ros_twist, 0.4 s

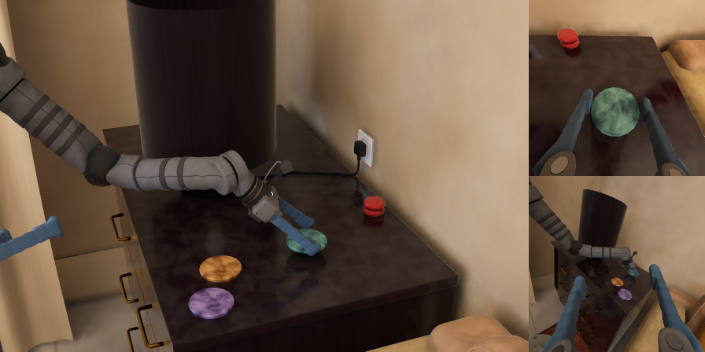R 340 -237 299, 44 89 -9, 83 -36 43, 124. L 788 183 47, 72 11 -68, 15 -99 0, 93. Camera 804 -1089 866, -8 88 -46, 100 9 -1

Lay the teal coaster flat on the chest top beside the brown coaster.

right_twist: {linear: {x: 0.000, y: 0.000, z: 0.000}, angular: {x: 0.00, y: 0.00, z: 0.00}}
right_gripper: {position: 0.124}
left_twist: {linear: {x: -0.219, y: -0.008, z: 0.004}, angular: {x: -0.01, y: 0.01, z: -0.05}}
left_gripper: {position: 0.083}
